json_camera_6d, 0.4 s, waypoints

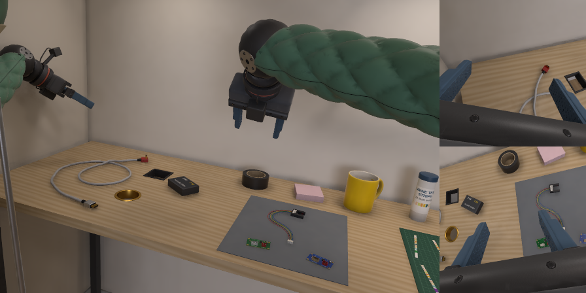R 77 -41 730, 2 53 85, 95 26 -18, 70. L -433 -146 1117, 54 40 74, 68 32 -66, 110. Camera 1200, 9 -95 -29
{"right": {"position": [0.077, -0.041, 0.730], "rotation": [0.320, -0.808, 0.495, 0.947, 0.264, -0.182], "gripper": 0.070}, "left": {"position": [-0.433, -0.146, 1.117], "rotation": [0.498, -0.862, 0.096, 0.678, 0.318, -0.663], "gripper": 0.110}}

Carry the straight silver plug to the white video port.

{"right": {"position": [-0.011, -0.011, 0.755], "rotation": [0.534, -0.568, 0.626, 0.836, 0.246, -0.490], "gripper": 0.060}, "left": {"position": [-0.434, -0.146, 1.117], "rotation": [0.497, -0.863, 0.095, 0.678, 0.317, -0.663], "gripper": 0.110}}
